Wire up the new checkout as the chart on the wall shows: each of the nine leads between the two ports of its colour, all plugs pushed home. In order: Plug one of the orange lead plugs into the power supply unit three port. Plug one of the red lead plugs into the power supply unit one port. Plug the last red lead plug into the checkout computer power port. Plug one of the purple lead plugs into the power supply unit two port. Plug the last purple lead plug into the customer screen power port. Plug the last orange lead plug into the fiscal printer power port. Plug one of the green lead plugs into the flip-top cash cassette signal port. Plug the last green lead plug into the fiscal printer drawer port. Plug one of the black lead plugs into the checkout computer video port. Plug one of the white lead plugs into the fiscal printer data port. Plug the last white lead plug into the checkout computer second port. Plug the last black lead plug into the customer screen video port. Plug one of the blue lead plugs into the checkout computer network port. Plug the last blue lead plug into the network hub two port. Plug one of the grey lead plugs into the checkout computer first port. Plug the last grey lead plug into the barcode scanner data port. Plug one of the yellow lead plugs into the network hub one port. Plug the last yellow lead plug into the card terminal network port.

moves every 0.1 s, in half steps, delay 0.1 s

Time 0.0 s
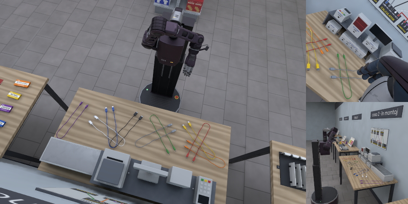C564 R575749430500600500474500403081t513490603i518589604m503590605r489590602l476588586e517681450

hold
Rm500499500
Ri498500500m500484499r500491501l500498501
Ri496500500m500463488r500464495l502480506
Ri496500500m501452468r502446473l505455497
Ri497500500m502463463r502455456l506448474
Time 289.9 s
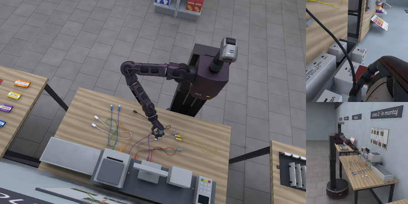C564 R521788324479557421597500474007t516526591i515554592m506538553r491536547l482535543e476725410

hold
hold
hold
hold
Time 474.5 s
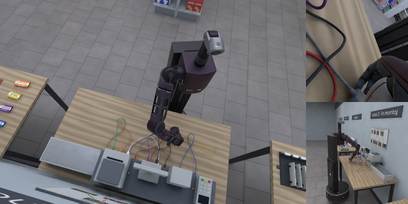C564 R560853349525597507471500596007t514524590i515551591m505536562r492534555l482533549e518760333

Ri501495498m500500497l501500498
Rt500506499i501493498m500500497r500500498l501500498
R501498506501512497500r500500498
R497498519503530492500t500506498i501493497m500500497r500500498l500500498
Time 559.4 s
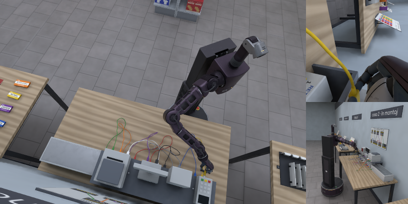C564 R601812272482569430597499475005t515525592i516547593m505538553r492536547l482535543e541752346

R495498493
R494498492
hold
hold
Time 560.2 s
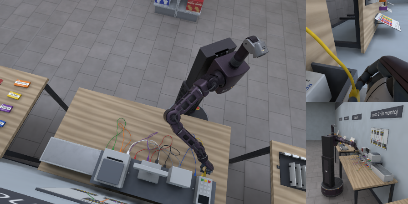C564 R601812270483570430597499475005t515525592i516548593m505538553r492536547l482535543e541752345

R493498488t500522484i505475478
R491498484
R490500482
R491500480
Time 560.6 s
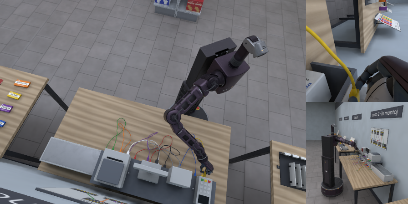C564 R600812270483570430597499475005t515526591i516548593m505538553r492536547l482535543e541752345

R491500480
hold
R492502482t502522485i505474478
hold
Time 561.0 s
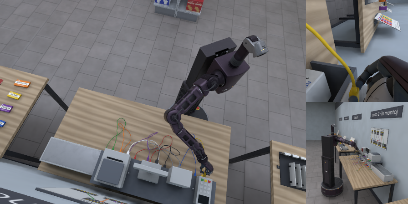C564 R600812269483570430597499475004t516526591i516549593m505538553r492536547l482535543e542752345

hold
hold
R492502482
R493502479
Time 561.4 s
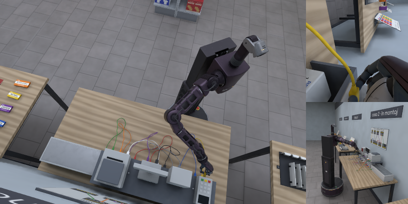C564 R600812269483570430597499476004t516526590i516549593m505538553r492536547l482535543e542752345

hold
R494502481
R494500485
hold
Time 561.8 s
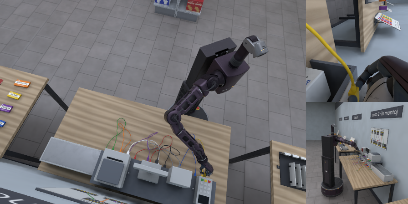C564 R600812268483570430597499475004t517526591i516549593m505538553r492536547l482535543e542752344

hold
R498500494t500512494i502485491
R502500504t499500500i500499500
R502500506t500498500i500502500
Rt500495500i500504500
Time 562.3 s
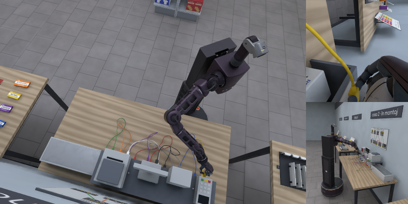C564 R600812269482569430597499475006t517525591i516549594m505538553r492536547l482535543e541752345

Rt499490499i499512498m500499502r500500501l500500501
R505494507t498487500i498516497m500499506r500499504l500500503
R508478523t498494500i498511498m500498506r500499503l500499503
R513458545t498499500i499504500m500499506r500498505l501498505
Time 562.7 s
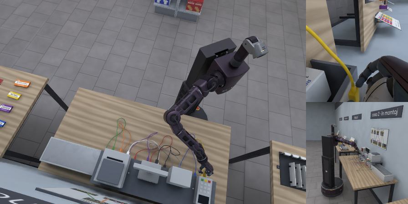C564 R600811269482569430597499475022t515515591i515562591m505536556r492535549l482535545e541751346

R517440569m500500504r500500503l501498503
R521430585m500501503r500500503
R524432590m500501502r500500502l500500501
R523442584l500500502
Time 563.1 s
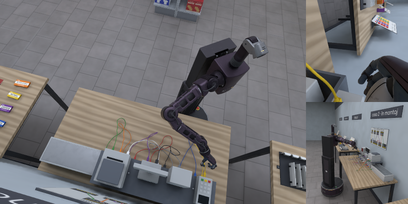C564 R604800283482569430597499475022t514515590i514563592m505536561r492535553l482533548e535744351

R521456569r500500502
R516468552r500500501
R511482530
hold
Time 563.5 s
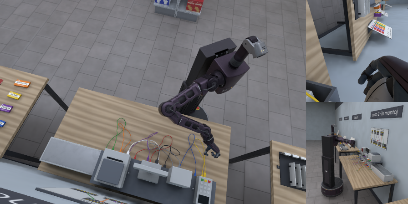C564 R607791296482569430597499475022t514516590i514563592m505537562r492534555l482533550e533740354

hold
hold
hold
hold
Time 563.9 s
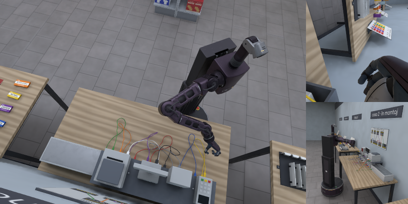C564 R607791296482569430597499475022t514516590i514563592m505537562r492534555l482533550e533740354

hold
hold
hold
hold
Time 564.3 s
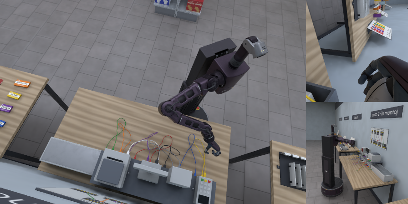C564 R607791296482569430597499475022t514516590i514563592m505537562r492534555l482533550e533740354

hold
hold
hold
hold
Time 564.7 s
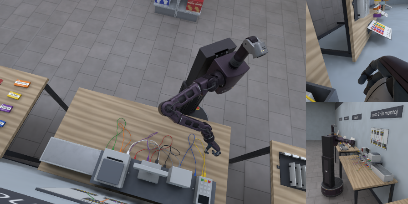C564 R607791296482569430597499475022t514516590i514563592m505537562r492534555l482533550e533740354

done
